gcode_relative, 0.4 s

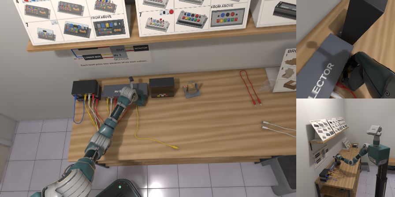R 414 -621 23, 42 22 -88, -53 -73 -43, 0, tips 16 36 106, 18 56 109, 6 45 63, -10 43 56, -22 42 51. Base. Camera -161 -434 1276, 38 -18 -91, -61 -79 -10

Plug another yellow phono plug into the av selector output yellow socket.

G91 G1 X-2.4 Y2.1 Z-0.6 A0.1 B0.2 C-0.1 S4.4
M100 (thumb) -1.2 -9.5 3.7
M100 (index) -1.6 9.0 3.3
M100 (base) 0.2 -0.2 0.0
